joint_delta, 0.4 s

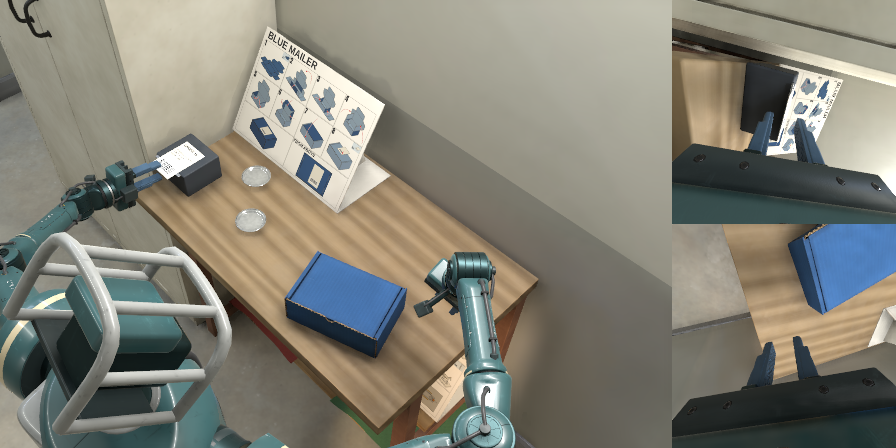R joints 96 42 -94 78 96 -72 42, 598 -216 177, 24 21 -95, 8 97 24, 26. L joints 24 64 -35 52 -1 33 -22, 579 586 78, 97 -19 -17, 17 -2 99, 30. Torso joints 353. Base. Camera -163 -496 1340, 52 38 -76, 58 -81 0

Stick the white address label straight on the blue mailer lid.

L540482478471475503515470 B500500500
